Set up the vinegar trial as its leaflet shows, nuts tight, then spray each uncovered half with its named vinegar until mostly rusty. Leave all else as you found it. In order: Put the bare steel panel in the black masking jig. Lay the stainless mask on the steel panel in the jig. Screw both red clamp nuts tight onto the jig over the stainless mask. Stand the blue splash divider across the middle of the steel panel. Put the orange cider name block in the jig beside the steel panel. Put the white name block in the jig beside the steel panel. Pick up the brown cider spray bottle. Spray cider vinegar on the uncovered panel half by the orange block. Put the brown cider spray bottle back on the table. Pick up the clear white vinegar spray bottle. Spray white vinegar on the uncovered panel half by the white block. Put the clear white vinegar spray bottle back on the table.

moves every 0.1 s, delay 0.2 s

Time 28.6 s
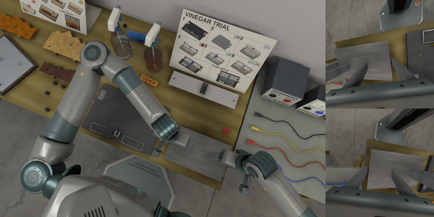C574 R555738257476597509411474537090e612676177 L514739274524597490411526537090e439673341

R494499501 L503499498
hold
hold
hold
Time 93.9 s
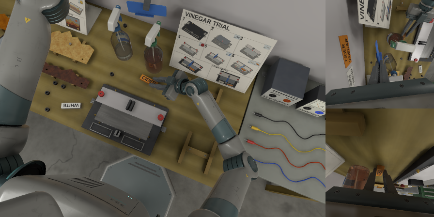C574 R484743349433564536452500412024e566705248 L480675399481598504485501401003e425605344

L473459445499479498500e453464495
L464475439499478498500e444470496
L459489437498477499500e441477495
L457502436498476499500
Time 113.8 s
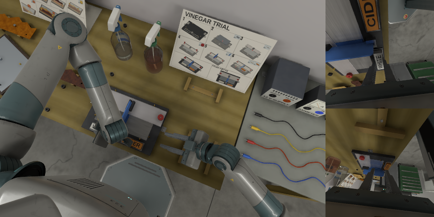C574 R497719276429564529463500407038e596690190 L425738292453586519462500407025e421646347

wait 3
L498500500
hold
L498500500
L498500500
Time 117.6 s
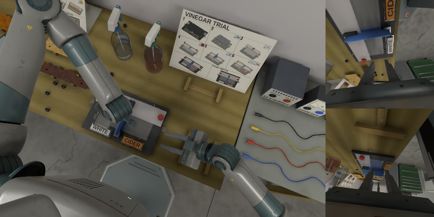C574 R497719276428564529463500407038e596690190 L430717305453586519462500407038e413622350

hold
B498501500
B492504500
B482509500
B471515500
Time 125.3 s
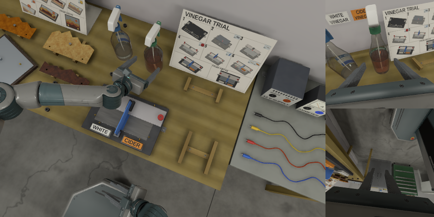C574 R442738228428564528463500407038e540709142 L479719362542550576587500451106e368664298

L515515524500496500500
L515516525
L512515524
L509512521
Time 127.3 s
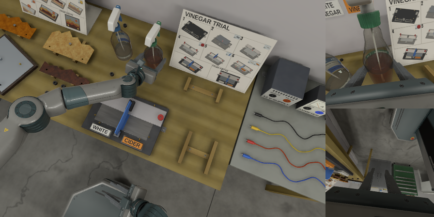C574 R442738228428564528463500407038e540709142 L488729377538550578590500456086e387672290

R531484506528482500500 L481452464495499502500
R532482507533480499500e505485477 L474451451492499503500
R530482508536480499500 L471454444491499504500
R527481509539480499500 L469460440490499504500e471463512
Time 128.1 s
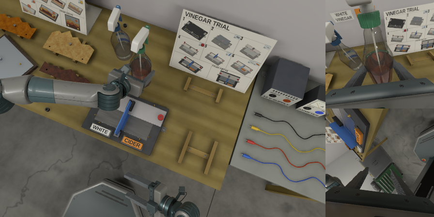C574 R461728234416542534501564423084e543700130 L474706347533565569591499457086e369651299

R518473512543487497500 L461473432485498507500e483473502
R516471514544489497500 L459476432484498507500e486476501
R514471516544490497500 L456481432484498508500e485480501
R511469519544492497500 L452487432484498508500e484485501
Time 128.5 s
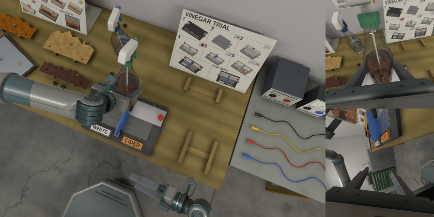C574 R469719238411527536513593465084e539708129 L462698324526578557591499459086e361642301

R509466523544494497500 L451492432484498508500e484489501
R500466526542496497500 L453499431484498508500e488494501
R490467528539498497500 L459506428484498508500e497499500
R482475524528499498500 L469512425484498508500e509504499
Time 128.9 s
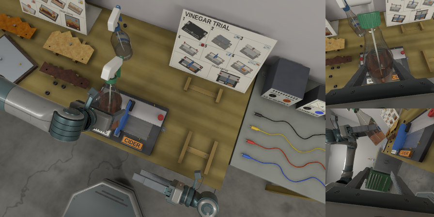C574 R473709245408510537518597518084e531719136 L447695301517590541592500461086e355636301

R479485518 L479517423485498508500e521510498
R484493510 L491520421486498508500e534514496
L499522421486498508500e543518493
L505525422487499507500e548522490
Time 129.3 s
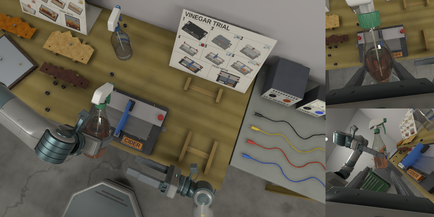C574 R467701253407500537519587546084e524728147 L437700276508597524593501463086e357637301

L509526424488499506500e550522487
L510528427489499505500
L509528432491499504500
L507526446493499503500
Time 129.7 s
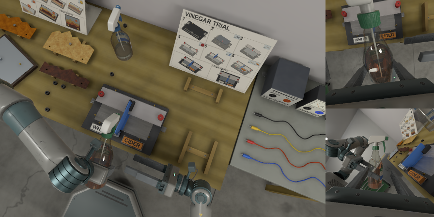C574 R467701254407500537519587546084e523729148 L439710250500600510593504464086e373643298

L505522462
L502513479
L500505490499500500500
L499500497499500500500
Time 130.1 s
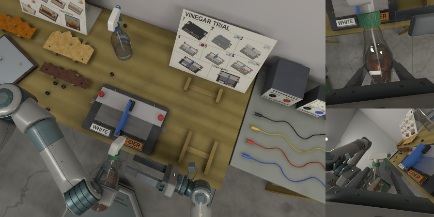C574 R467701254407500537519587546084e523729148 L442719232496600503594505465086e387652293

hold
hold
hold
hold
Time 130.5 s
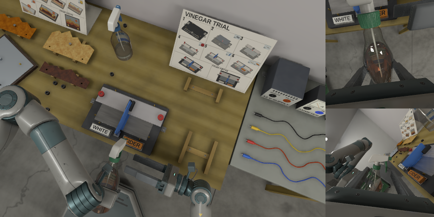C574 R466701254407500537519587546084e523729149 L442721231496600502594504465086e388654292

R498499499 L498496499
R497499500
hold
hold
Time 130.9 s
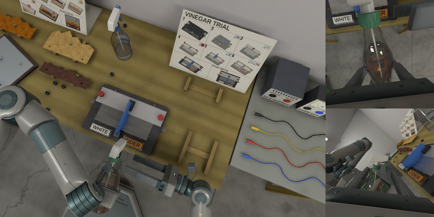C574 R466701254407500537519587546084e523729148 L442721231496600502594504465086e388654292

hold
R489499502
R480498506501500500500
R467498511
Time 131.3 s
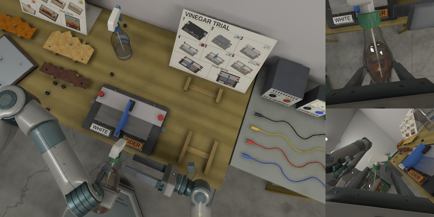C574 R466701254407500537519587546084e523729149 L442720231496600502594504465086e388653292

R461498513
R463498513501501500500
R471498510
R482499505
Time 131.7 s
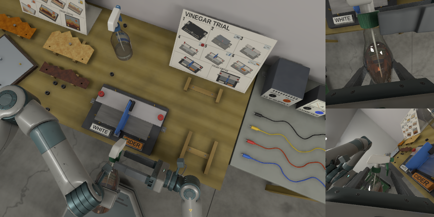C574 R456701258407500537519586547084e521732153 L442720231496600502594504465086e388653292

hold
hold
R499499499500500499469
hold
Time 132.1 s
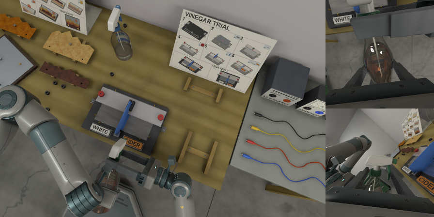C574 R450701260408500538519586547084e518733156 L442720231496600502594504465086e388653292

hold
L498496498
R499500500502500499517
hold
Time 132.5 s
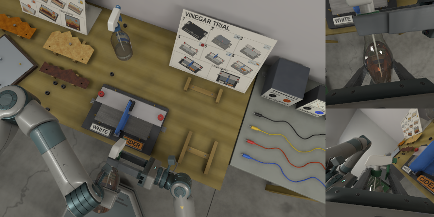C574 R450700260408500538519587546060e518733156 L443721231496600503594504465086e388653292

R498498498
hold
hold
hold
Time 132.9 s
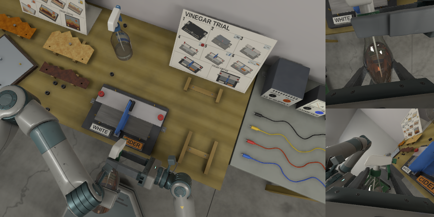C574 R450701260408500538519586547077e518733156 L442720231496600502594505465086e388653292

R499499499500500500476
hold
hold
hold
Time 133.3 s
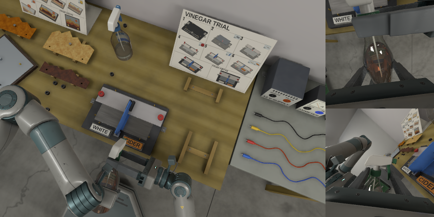C574 R450701260408500538519586547064e518733156 L442720231496600502594504465086e388653292

R499500500502500499517
hold
hold
hold
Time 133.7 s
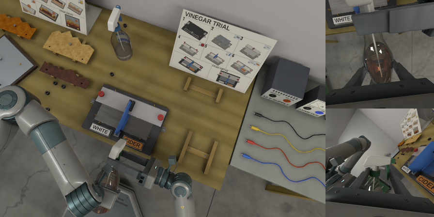C574 R450701260407500538519587546077e518733156 L442720231496600503593504465086e388653292

hold
hold
R498499499500500500476
hold
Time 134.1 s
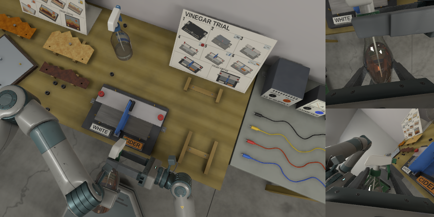C574 R450701260407500538519586548077e518733156 L442720231496600502594504465086e388653292

hold
hold
R499500501502500499524
hold
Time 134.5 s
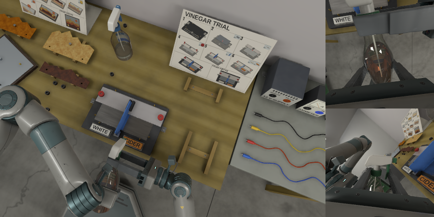C574 R450700260407499538518587546060e518733156 L442721231496600502594505465086e388653292

hold
hold
R504499497e499500499
R514499492e503498493
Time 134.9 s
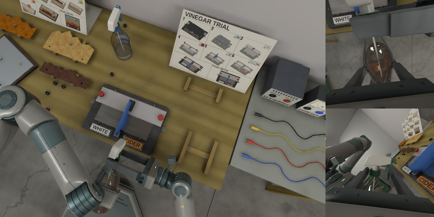C574 R450701260407499538519586547084e518733156 L442720231496600502594504465086e388653292

R528499487e508494485
R542500481e514489479
R545499480e515487479
R539499483e512489483
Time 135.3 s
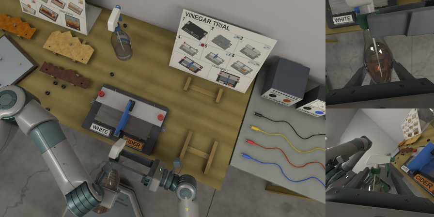C574 R456701257407499538519586548084e519733154 L442720231496600502594504465086e388653292

R525499489e508493490
R512499494e504496496
Re501499500
hold
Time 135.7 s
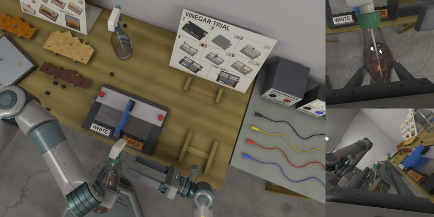C574 R469701252407499538519586548084e523729147 L443720231496600502594504465086e388653292

hold
L498486502
L498475508
L496465524501500499500
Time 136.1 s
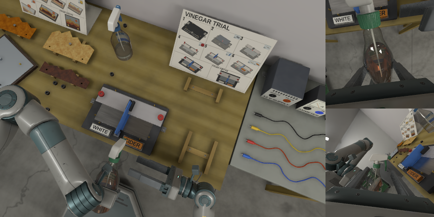C574 R470701252407499538519586548084e524729146 L442720231496600502594504465086e388653292

L494463541503500499500
L492468558506501497500
L492475567508501496500
L493482572510501495500
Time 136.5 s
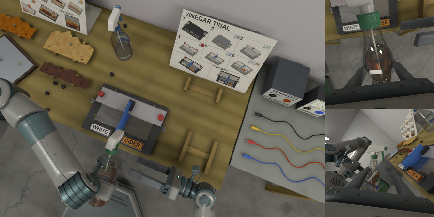C574 R470701252407499538519586548084e524729146 L442710240497600504593504465086e383647294

L497485574511501494500
L502487575513501493500
L507489575514502493500
L513491575515502493500e478496504
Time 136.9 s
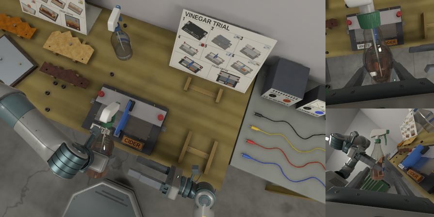C574 R470701252407499538519586548084e524729146 L440704265503599515593503464086e368642299

L518492575515502493500e483497503
L523493574516502492500e488498502
L526493572516502491500e494501501
L529495571517502491500e501504500
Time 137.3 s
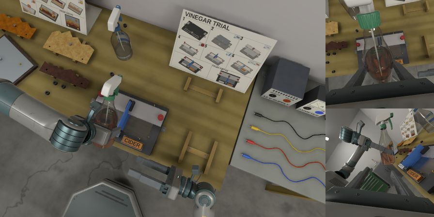C574 R470701252407499538519586548084e524729146 L445702291511594531592502462086e359640301

L531496570517502492500e504508500
L533499569517502492500e510510499
L534501568517502492500e511515499
L534505567516502492500e516516498
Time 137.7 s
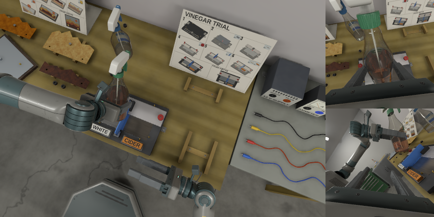C574 R470701252407499538519586548084e524729146 L455702317521585548592500460086e357641301

Re500500501 L534508566516502492500e518521497
Re501500502 L535511564515502492500e522523496
L535513562515502492500e528525494
Re500500503 L536515561514502493500
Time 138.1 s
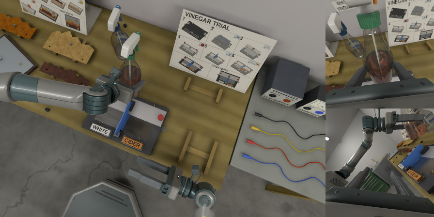C574 R470701252407499538519586548084e524729146 L467704340528573562591500458086e362646301

L535517559513501494500
L534520555511501495500
L531520550509501496500
L524518538507501497500
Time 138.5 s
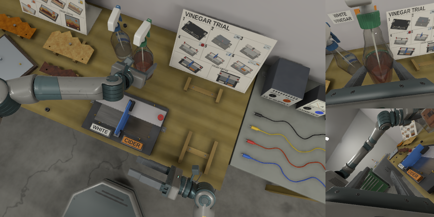C574 R470701252407499538519586548084e524728146 L479711363534560572590500457086e371655298

L516513525505501497500
L509506511
L504501503
R498498499
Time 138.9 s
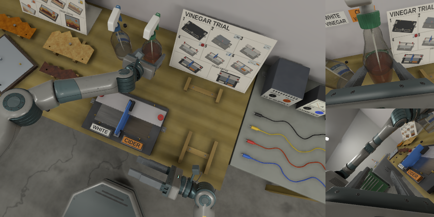C574 R470701252407499538519586548084e524728146 L487718376536554576590500457086e384664293

hold
hold
hold
hold
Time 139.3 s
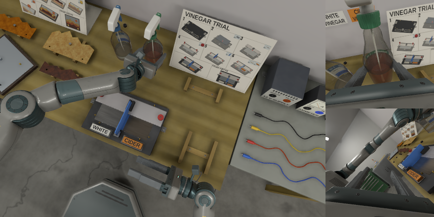C574 R470701252407499538519586548084e524728146 L488719377537553576590500456086e386665292

hold
L498496497
hold
hold
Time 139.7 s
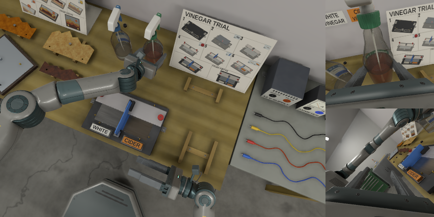C574 R470701252407499538519586548084e524728146 L488719377537553576590500456086e386665292

hold
L498506499501500499500
L498514499502500499500
L498522499503500499500
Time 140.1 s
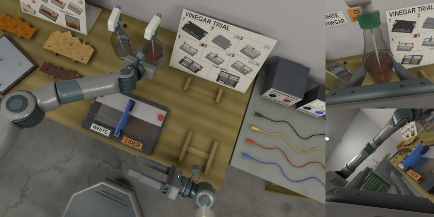C574 R470701252407499538519586548084e524728146 L488718377537553576590500456086e386665292

L498522499
L498516499502500499500
L498510498
L498505498
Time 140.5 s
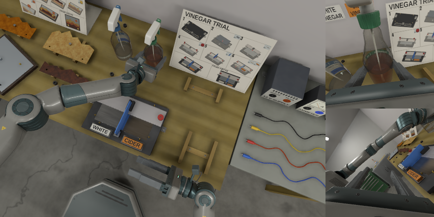C574 R470701252407499538519586548084e524728146 L488726377538551578590500456086e386670291

L498504498
hold
L498501498
hold
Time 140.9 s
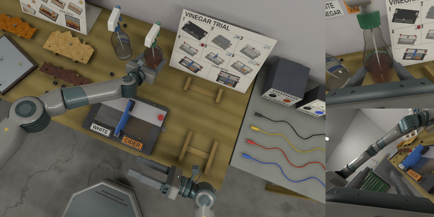C574 R470701252407499538519586548084e524728146 L488729377538550578590500456086e387673290

hold
L498498499
hold
hold
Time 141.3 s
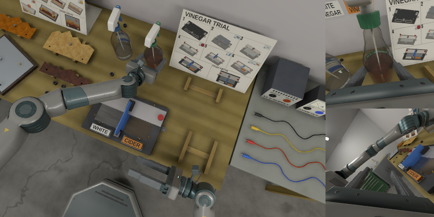C574 R470701252407499538519586548084e524728146 L488729377538550578590500456086e387673289

hold
L498499499501500500520
hold
hold
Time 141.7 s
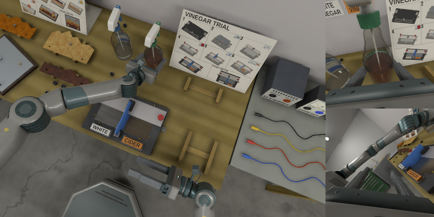C574 R470701252407499538519586548084e524728146 L488729377538550578590500456086e387673290

hold
L497497496
L494494488499500500500
L488487478
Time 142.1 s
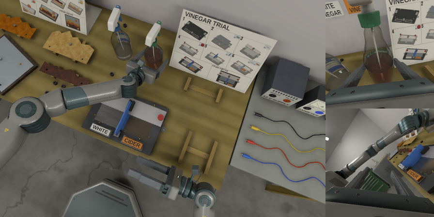C574 R470701252407499538519586548084e524728146 L488729377538550578590500456106e387673289

L479478466
L471470460
L462464460e450480520
L452465468e447478519
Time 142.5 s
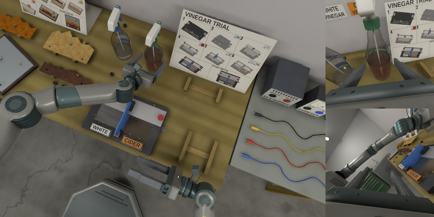C574 R470701252407499538519586548084e524728146 L484725369538550578590500456106e380671293

L442473483500499500500e442482516
L434485500500497500500e441489512
L432498516499494500500e449495508
L435506528499491500500e458501504
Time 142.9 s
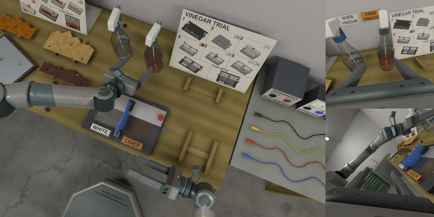C574 R470701252407499538519586548084e524728146 L468714359538550578590500457106e361664300

L445512537499491500500e472505502
L458513540500492500500
L474512535
L487509525500497500500
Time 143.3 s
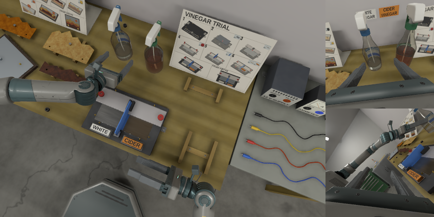C574 R469701252407499538519586548084e524729146 L447716369530551581594500465106e345663302

L495504513
hold
hold
hold
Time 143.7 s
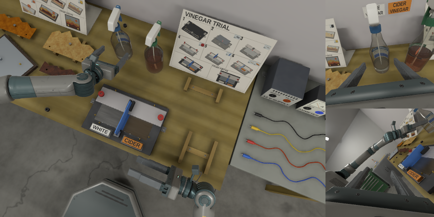C574 R470701252407499538519586548084e524729146 L442720378527551582595500468106e343665302

hold
hold
L499500500
hold
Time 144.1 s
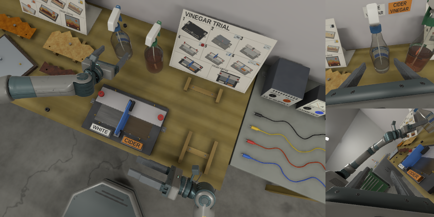C574 R470701252407499538519586548084e524729146 L442720378527551582595500469106e343665302

hold
hold
L503503507
L507508516501500500500
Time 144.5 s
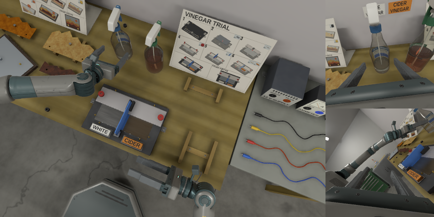C574 R470701252407499538519586548084e524729146 L442720378527551582595500469106e343666302

L511513524
L511515527
L510514527e529507496
L508513525
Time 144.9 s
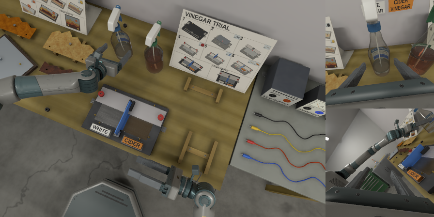C574 R470701252407499538519586548084e524729146 L445723383527550582595500469106e347668301

L506511521
L504510516500500500500
L502506510
hold
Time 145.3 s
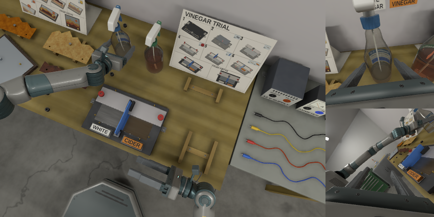C574 R470701252407499538519586548084e524728146 L448728392527550582595500469106e356670300

hold
L499498499500500500473
hold
hold
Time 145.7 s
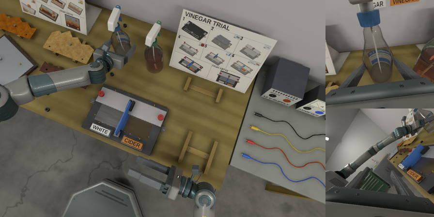C574 R470701252407499538519586548084e524728146 L449729394527550582595500469106e359671299

hold
hold
hold
R489499503 L497488496500500500496
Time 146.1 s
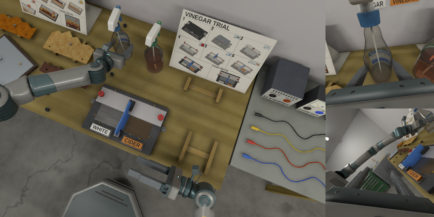C574 R470701252407499538519586548084e524728146 L449729394527550582595500469082e359671299

R478499508 L494476491
R462499514 L488462478498500501500
R451499519499500500500 L480457463495500502500
R443499522 L473460448492500503500e459465508
